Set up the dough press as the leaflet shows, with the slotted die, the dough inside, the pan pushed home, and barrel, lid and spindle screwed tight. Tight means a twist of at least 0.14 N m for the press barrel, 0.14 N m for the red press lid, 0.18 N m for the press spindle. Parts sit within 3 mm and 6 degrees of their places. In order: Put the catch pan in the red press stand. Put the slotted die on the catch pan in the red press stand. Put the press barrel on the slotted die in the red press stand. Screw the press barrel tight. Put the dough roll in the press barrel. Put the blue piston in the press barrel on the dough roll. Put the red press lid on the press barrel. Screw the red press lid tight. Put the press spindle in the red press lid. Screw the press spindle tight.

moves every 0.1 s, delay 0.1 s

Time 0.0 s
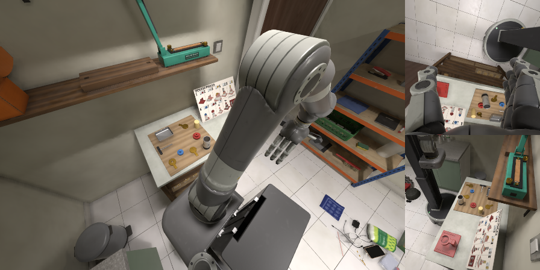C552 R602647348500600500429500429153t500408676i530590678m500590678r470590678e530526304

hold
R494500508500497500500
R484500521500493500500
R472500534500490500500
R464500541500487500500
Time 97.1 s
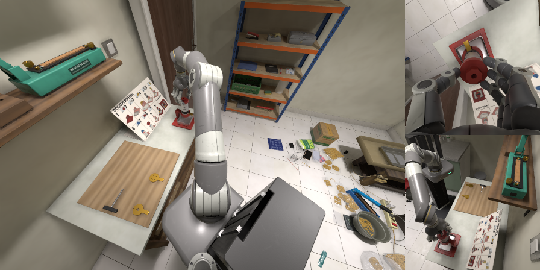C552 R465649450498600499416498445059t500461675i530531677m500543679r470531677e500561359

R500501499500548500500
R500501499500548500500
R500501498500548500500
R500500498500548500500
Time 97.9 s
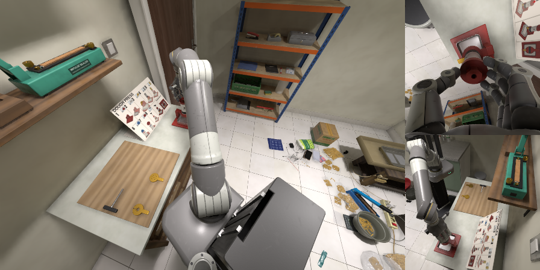C552 R465650449499600502440498580059t500461675i530531677m500543678r470531677e491557355

R498501499500550500500
R498501500500551500500
R498500500500551500500
R498500500500551500500
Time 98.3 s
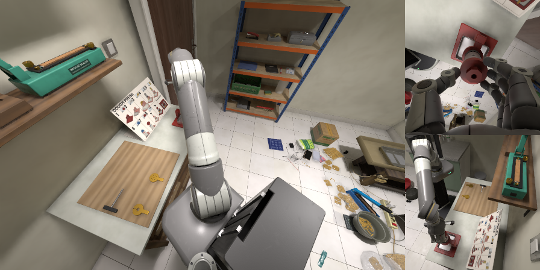C552 R464650448501600502514498599059t500461675i530531677m500543678r470531677e485557354

R498501501500552500500
R499501501501552500500
R499500501501553500500e491504500
R499500501500553500500
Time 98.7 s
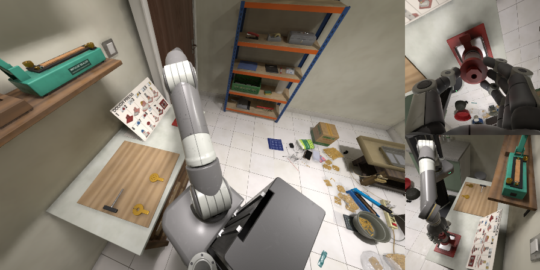C552 R464650449502600501575498566059t500461675i530531677m500543678r470531677e481558353

R499500502500553500500
R499500502500553500500
R500500502500552500500
R500500502500552500500
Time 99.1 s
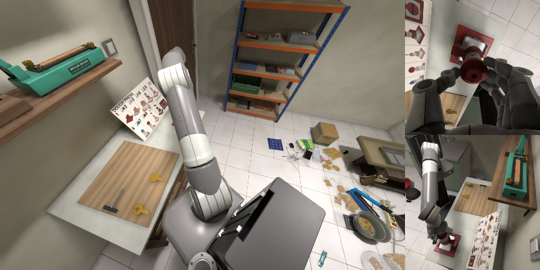C552 R464649449502600499598498480059t500461675i530531677m500543678r470531677e475562354

R501500502501553500500
R501500501501550500500
R501500501500546500500
R501500501500539500500
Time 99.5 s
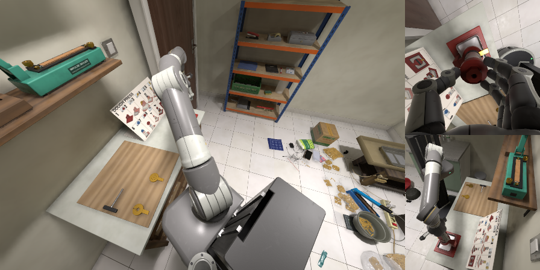C552 R464650450501600498556498417059t500461675i530531677m500543678r470531677e471564354

R501500500500530500500
R500500500500517500500
hold
R500500500t500513498
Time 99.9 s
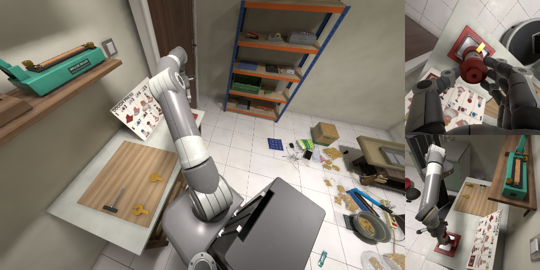C552 R464650450500600498530498405059t500461675i530531677m500543678r470531677e469565354

hold
Rt500510498i500498499m500485497r500499500
Rt500504499i500499500m500494499
Rt500499500i500501500m500501500r500501500
R500500500500499500500t500498500i500502500m500502500r500502500
Rt500497500i500503500m500503500r500504500
R500501500500498500500t500496500i500504500m500504500r500505500
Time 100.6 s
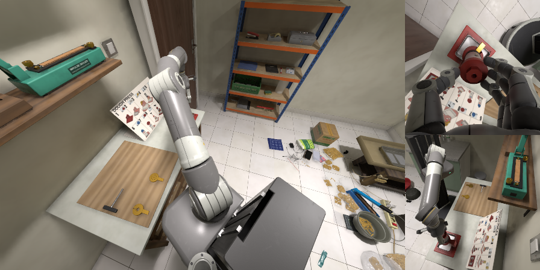C552 R464650450500600498531498405063t500459676i530533677m500546678r470532677e469565354

R500501500500497500500t500489500i500514501m500510500r500514501
R500501500500487500500t500491500i500514501m500507500r500513501
R500501500501474500500m500502500r500511501
R499502499501461501500m500496499
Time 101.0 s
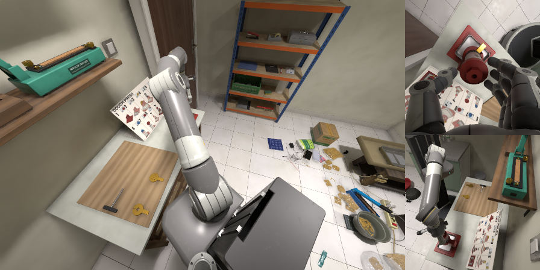C552 R464650450500600498540498409078t500452676i530543678m500553679r470543678e470565354

R499502498501452501500
R499502498501448501500m500497500
R500501499501447500500
R500500499500448500500
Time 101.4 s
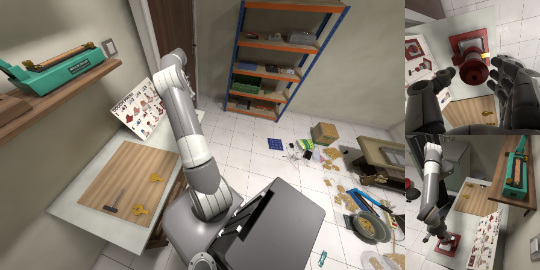C552 R464651450500600500590500456077t500450676i530548678m500549678r470548678e474562353

R500500498500448500500
R500500498500448500500
R500499498500448500500e516496503
R501499499500447500500
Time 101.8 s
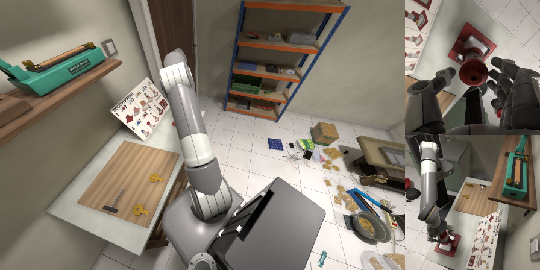C552 R464651449500600500590500544076t500449676i530548678m500549678r470548678e481559354

R502500499500448500500
R501500499499448500500
R501500499499448500500
R502500500500449500500
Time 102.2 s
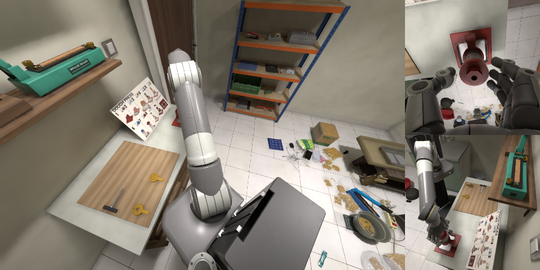C552 R464651449500600500539500592076t500449676i530548678m500549678r470548678e485558355

R502499500500450500500
R501499500500450500500
R501500501500450500500
R501500501500450500500
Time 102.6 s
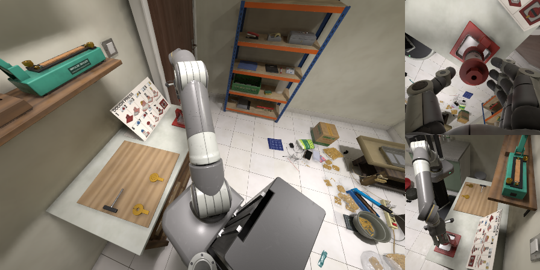C552 R465651449500600500453500588076t500449676i530548678m500549678r470548678e491558356

R501500501500450500500
R501500501500450500500
R500500501500450500500
R500500501500451500500
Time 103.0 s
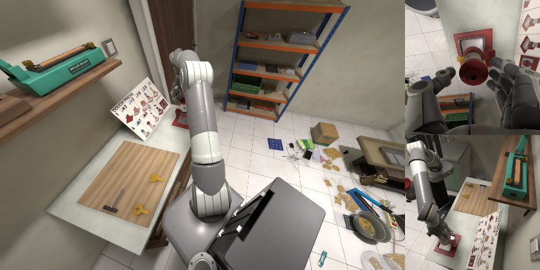C552 R465651449500600500405500530076t500449676i530548678m500549678r470548678e495559357

R500500501500450499500
R500500501500450499500
R500500501500451500500
R499500501500451500500
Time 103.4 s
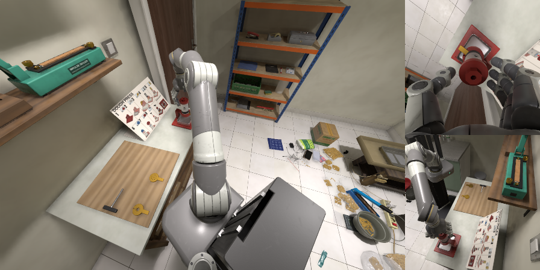C552 R465651450500600500411500455076t500449676i530548678m500549678r470548678e499560359

R499500501500452500500
R498500501500457500500e509505505
R499500501500465500500
R500500500500476500500
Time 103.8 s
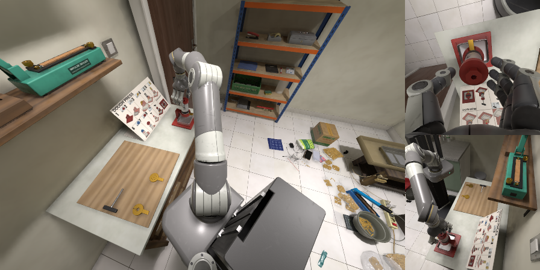C552 R465651450500600500460500408076t500449676i530548678m500549678r470548678e502562360

R500500500500488500500
hold
hold
hold
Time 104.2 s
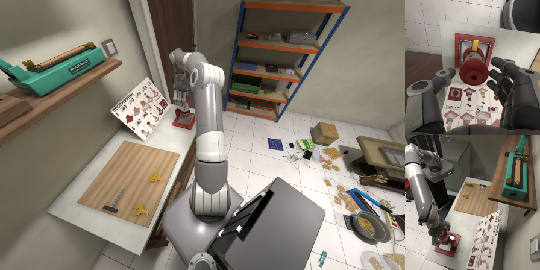C552 R465651450500600500476500403076t500449676i530548678m500549678r470548678e502563360

R499500500500501500500t500507500i500493500m500493500r500493500
Rt500512500i500488500m500488500r500488500
R500500500500502500500t500512500i500488500m500488500r500488500
Rt500512500i500488500m500501500r500488500
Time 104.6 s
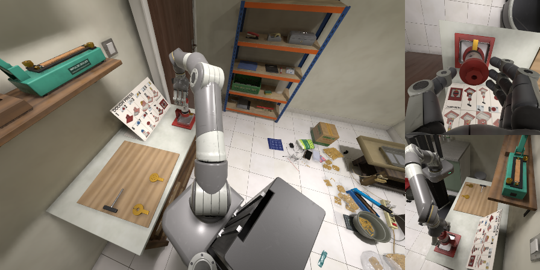C552 R464651450500600500475500403065t500456676i530541678m500544679r470541678e502563361

R501499500500502500500t500500499i500501500m500499500r500500499
R501500500500504500500t500504499i500500499m500495499r500500499
R500500499500513500500t500508498i500499499m500490498r500499499
R501499500500524500500t500512497i500495498m500489498r500496499
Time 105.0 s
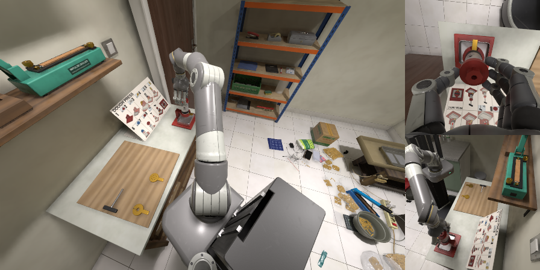C552 R465651450500600500469500405062t500459676i530537678m500544679r470536678e502562360

R501500500500536500500i500496499
R501499499500546500500t500514497i500495499m500487498r500495499
R501499498500550500500i500495500m500486498r500496500
R500499498500550500500m500485498r500496500
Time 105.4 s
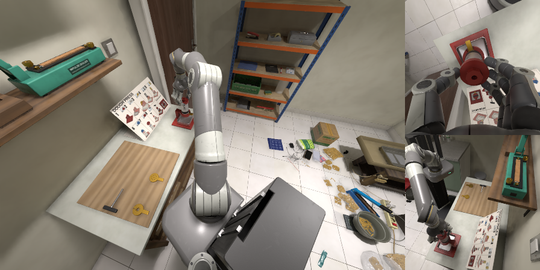C552 R465651450500600500427500432060t500461675i530533677m500544678r470533677e500561359

R500499498500550500500
R500499498500551500500
R499499498500550499500
R499500498500550500500
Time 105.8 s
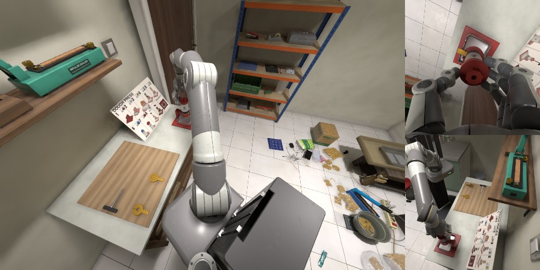C552 R465652449500600500400500503060t500461675i530532677m500544678r470531677e496560358

R499500498500550500500e494498498
R499499498500550500500
R498500499500550500500
R498500499500550500500
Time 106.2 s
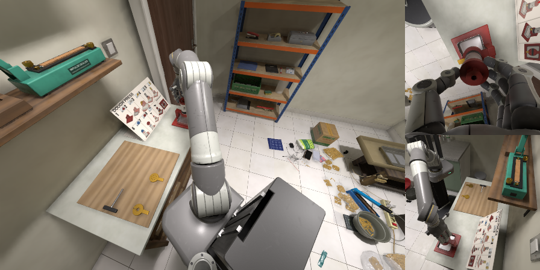C552 R465652449500600500438500579060t500461675i530532677m500544678r470531677e491558356

R498499499500551500500
R498500500500551500500
R498500500500550500500
R498499500500550500500
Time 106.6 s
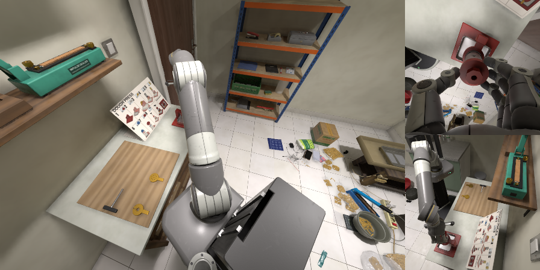C552 R465652448500600500502500600060t500461675i530532677m500544678r470531677e487558355

R498500501500551500500
R498500501500552500500
R499500501500552500500
R499500502500552500500
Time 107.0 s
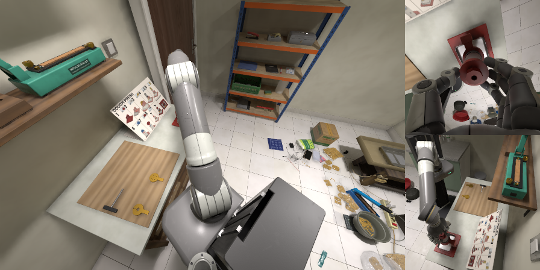C552 R464652449500600500579500561060t500461675i530532677m500544678r470531677e480559354

R499500502500553500500
R500500502500553500500
R500500502500553500500
R500500502501553500500e491503499
